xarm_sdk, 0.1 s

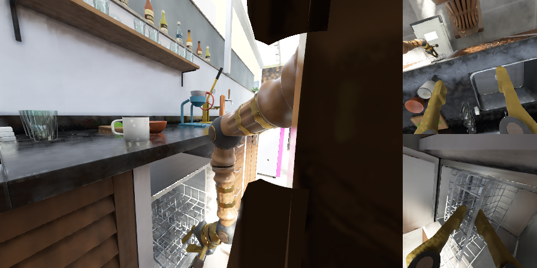R 415 -432 335, 74 0 -68, 68 0 74, 15. L 429 -42 1005, 0 1 -100, 0 100 1, 100. Camera 137 -78 822, 53 -83 -14, -84 -54 1
right.set_servo_cartesian([415.5, -432.2, 335.2, 132.7, 0.1, 89.9])
right.set_gripper_position(132)
left.set_servo_cartesian([429.0, -41.6, 1005.0, 179.7, -0.2, 180.0])
left.set_gripper_position(850)

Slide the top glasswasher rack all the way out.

right.set_servo_cartesian([347.9, -431.3, 334.1, 131.8, -0.2, 90.0])
right.set_gripper_position(3)
left.set_servo_cartesian([428.6, -41.2, 1005.2, 179.8, 0.0, 180.0])
